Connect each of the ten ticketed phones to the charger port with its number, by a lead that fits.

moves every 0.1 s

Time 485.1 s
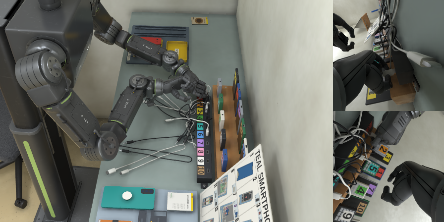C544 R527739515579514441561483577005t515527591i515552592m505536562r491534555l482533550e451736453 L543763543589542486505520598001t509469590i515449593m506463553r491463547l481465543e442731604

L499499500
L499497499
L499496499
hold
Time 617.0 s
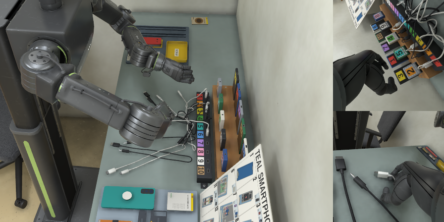C544 R479775501484598493457500590013t514522591i515558591m505537560r492534553l482532548e486685429 L526733537585534541457500590013t514478590i514443591m505464562r492466556l482467550e455722611

Rm500500505l500500502
Rm500499505r500500502
Ri499500500l500500501
R499498500499500501500
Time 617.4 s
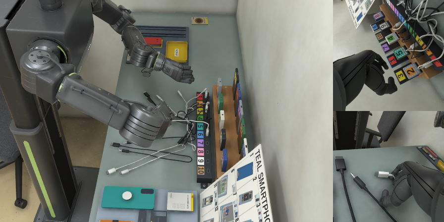C544 R479775501484598493457500590018t514518591i514561591m505536565r492534555l482533550e486685429 L526733537585534541457500590013t514478590i514443591m505464562r492466556l482467550e455722611

R500496500499500502500t500501500m501500500
R502493500498500504500m500500499
R503491500497500505500i500499500m500500498
R504489501496500507500
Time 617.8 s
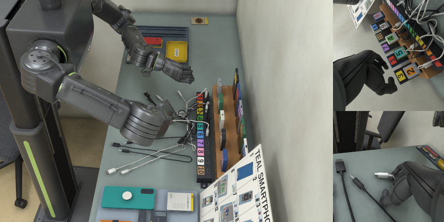C544 R480773501480597490457500590017t514519591i514560592m505536564r492534555l482533550e486685429 L526733537585534541457500590013t514478590i514443591m505464562r492466556l482467550e455722611

R505487501496500509500m500500498
R505487501496500510500
R505488501496500509500
R503491501497500507500e504497508
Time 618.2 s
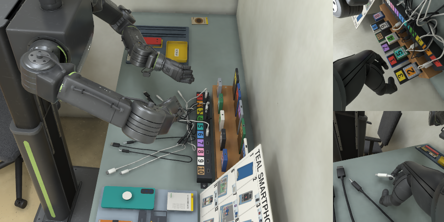C544 R481769502471595486457500590017t514519591i514560592m505536562r492534555l482533550e487685431 L526733537585534541457500590013t514478590i514443591m505464562r492466556l482467550e455722611

hold
hold
hold
Ri500499500
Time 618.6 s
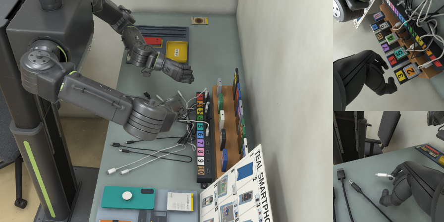C544 R482768502467593485457500590017t514519591i514560592m505536562r492534555l482533550e488684433 L526733537585534541457500590013t514478590i514443591m505464562r492466556l482467550e455722611

hold
R499500499501500500500t500495500i500505500
R498502497503500499500t499490501i499512500
R497505496505500499500t499489502i499515502
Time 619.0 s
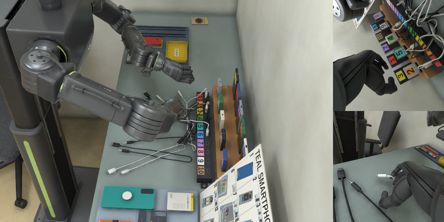C544 R481768502468594486457498590027t513513591i513567592m505536562r492534555l482533550e488684432 L526733537585534541457500590013t514478590i514443591m505464562r492466556l482467550e455722611

R497507495506500499500i499508502
R497507495506500500500
R497507495506500500500i500499500
R497506496506500500500i500499500
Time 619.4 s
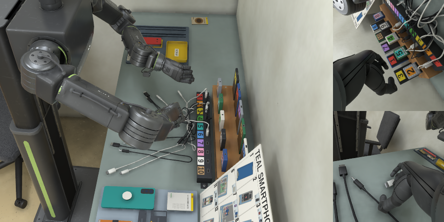C544 R481770500468594493457492590035t513507593i513572594m505536562r492534555l482533550e486688429 L526733537585534541457500590013t514478590i514443591m505464562r492466556l482467550e455722611

R498504497
hold
hold
hold
R499493501t500500499i500498498
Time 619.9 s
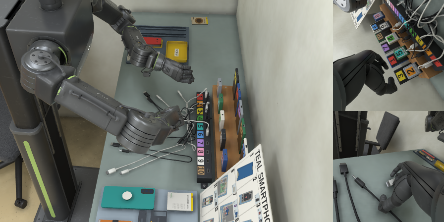C544 R481771500468595496457490590034t513507593i513572594m505536562r492534555l482533550e484689427 L526733537585534541457500590013t514478590i514443591m505464562r492466556l482467550e455722611

R499487503499498500500t500502499i500498500
R500483508498495499500t500505499i500495500m500500499r500500499l500500499
R501485513496491499500t500505498i500496499m500500501r499500500l500500501
R502489520494487499500m500500501r499500500
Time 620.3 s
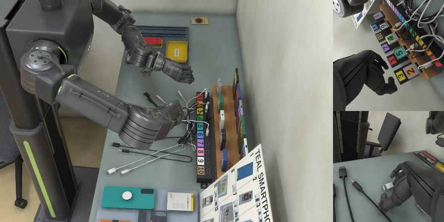C544 R481768501468595493454491589030t513510592i513568593m505536562r492534555l482533549e486687429 L526733537585534541457500590013t514478590i514443591m505464562r492466556l482467550e455722611

R503493524492485499500t501505499i501496499m500500501r500500501l500500501
R502496524493485499500t501504500i501495500
R501497520494487499500i501495500e509503535
R500498513t500502500i500496500e504505521
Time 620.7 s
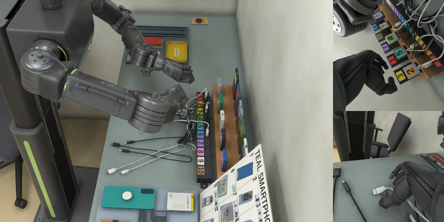C544 R482765509472594480439499579021t514516591i514562592m505536563r492534556l482533550e490685442 L526733538585534541457500590013t514478590i514443591m505464562r492466556l482467550e455722611

R499498506498496500500 L498499499
Rt500501500
hold
Rt500501500i500496499m500500499r500500499l500500499
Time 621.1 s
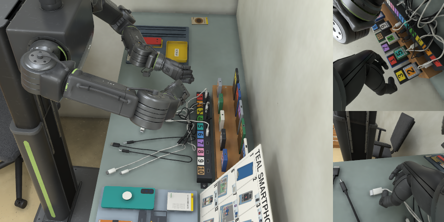C544 R482765510473593477436500577019t514517591i514560592m505536563r492534556l482533550e491686445 L526733537585534541457500590013t514478590i514443591m505464562r492466556l482467550e455722611

Rt500501500i500499500
Rt500501500 L499499503
Ri500502500l501500500 L499499508
R499500499500498500500t500501500i500501500 L499499515
R499500499501495501500 L499500520500501501500
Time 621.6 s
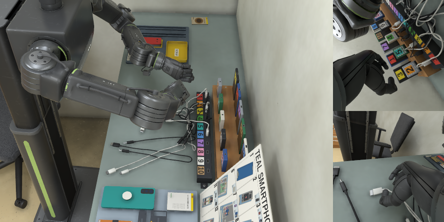C544 R482765510473593477436500577017t514519591i514560592m505536562r492534555l482533550e491686445 L526733540585534541457500590013t514478590i514443591m505464562r492466556l482467550e454720613

R499501499501491502500i500499500 L499500526
R498501498502486503500 L499500530500502501500
R498502498502483504500t500502499i500498499 L499499533499501501500
R498502497503480504500t501505499i501496499m500500498r500500499l500501499 L498499535499502501500
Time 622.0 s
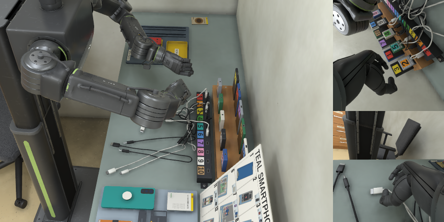C544 R482766510473593475427497568016t514520591i514559591m505536562r492534555l482533550e491688448 L526733549585536539458500591013t514478590i514443591m505464562r492466556l482467550e450713621

R497503496503479505500t500501500i500499500m500500501r500500501l500500501 L499498534
R497504496503478505500t500503499i500497499m500500499r500500499l500500499e500507523 L499499532500501501500
R497504496503478505500t500499500i500500501m500500501r500500501l500500501e501504526 L499499524500501501500
R497505496503478505500t500502499i500497499m500500499r500500499l500500499e502499529 L499499514
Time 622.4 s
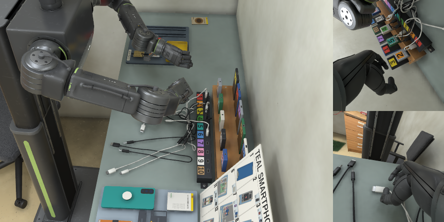C544 R481767509474592472414491551011t514523590i514556591m505536561r492534555l482533549e491691455 L526733559585537537460500592013t514478590i514443591m505464562r492466556l482467550e446702630

R497506497503479505500t500499501i500500501m500500501r500500501l500500501e502495531
R497507497502481504500i500501501e502491532
R498508497502485503500i500502501e502490531
R499510497501489502500i500501500e500493527
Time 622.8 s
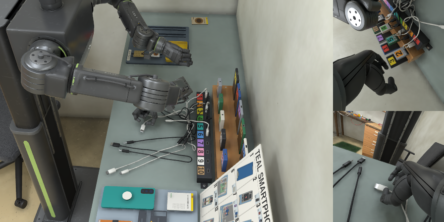C544 R481769508476592469405484528012t514522590i515556592m505536562r492534556l482533550e491689464 L526733561585537537460500592013t514478590i514443591m505464562r492466556l482467550e446700631

R499511498501493501500e498499520
R499511499e497504514
R499511499e497507509
R499509499
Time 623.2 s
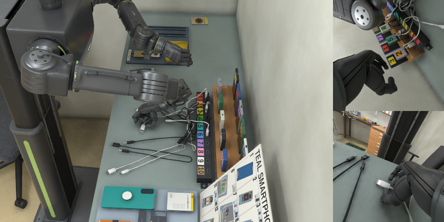C544 R481773508476592468404483522012t514522591i515556592m505536562r492534556l482533550e491689470 L526733561585537537460500592013t514478590i514443591m505464562r492466556l482467550e446700631

R499506499
R499503499
hold
Rt500500501
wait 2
R498502498t499499502
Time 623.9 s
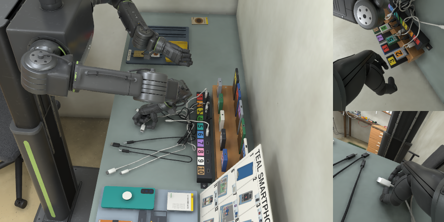C544 R481774508477592468404483522011t515523590i515556592m505536562r492534556l482533550e490690470 L526733561585537537460500592013t514478590i514443591m505464562r492466556l482467550e446700631

R497502497t499501501i500497500
Rt499504501i500495500
hold
Rt500503501i501495500
R498501498i501495500
